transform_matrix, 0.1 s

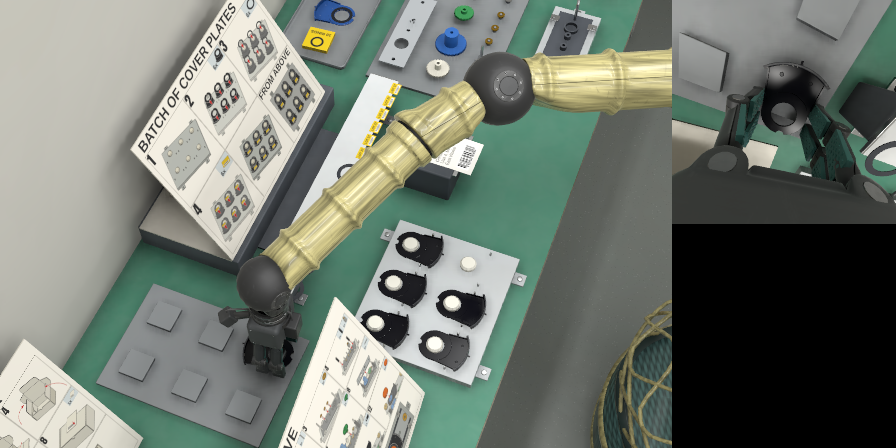R 970 84 36, 0 1 -100, -32 -95 -1, 59. Base. Camera 828 912 1716, 2 -54 -84, -100 3 -4
matrix: 0.948 -0.319 0.000 0.970 -0.319 -0.948 0.008 0.084 -0.003 -0.008 -1.000 0.036; gripper: 0.059
base: 0.000 0.000 0.000

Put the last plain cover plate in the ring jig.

matrix: 0.948 -0.319 0.001 0.969 -0.319 -0.948 0.009 0.084 -0.002 -0.008 -1.000 0.072; gripper: 0.053
